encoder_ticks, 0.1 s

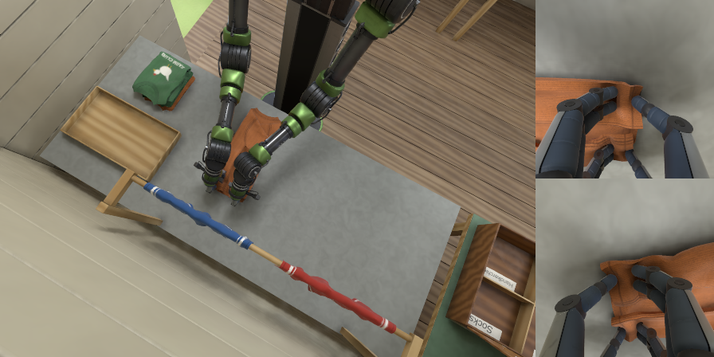R joints -21 23 63 -16 -48 -154, 637 -35 20, 0 0 -100, -100 -3 0, 21, tips 0 -19 145, 12 18 147, -12 19 146. L joints -17 19 68 -16 -50 -155, 632 79 20, 1 0 -100, 100 3 1, 19, tips 0 18 145, 12 -18 147, -12 -18 146. Torso joints 715. Base. Camera 783 235 1157, -23 -8 -97, -50 86 5
1812,2306,2766,1863,1498,292,21,0,-19,145,12,18,147,-12,19,146,1858,2268,2824,1868,1483,282,19,0,18,145,12,-18,147,-12,-18,146,715,0,0,2048

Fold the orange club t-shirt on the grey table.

1809,2295,2777,1859,1497,296,13,0,-15,145,12,13,147,-12,15,146,1856,2258,2831,1868,1482,284,10,0,13,145,12,-13,147,-12,-13,146,715,0,0,2048
